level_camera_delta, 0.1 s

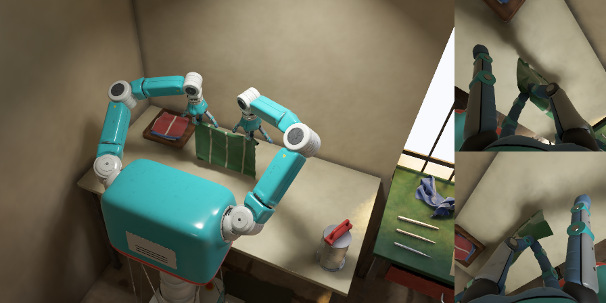R 97 1169 1252, 8 99 15, -41 17 -90, 0, tips 0 -1 122, 83 0 119, 0 7 123, -75 0 122. L -115 1171 1348, 7 99 15, 41 -17 90, 0, tips 0 4 121, 81 0 120, 0 -9 122, -77 0 122. Base. Camera 1460, 0 71 71, 100 0 0

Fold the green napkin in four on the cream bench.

R488501472497500501501t500520484i502500499m500470475r500500500 L489501471496500502500t500481485i504500497m500528478r500500500 B500500500
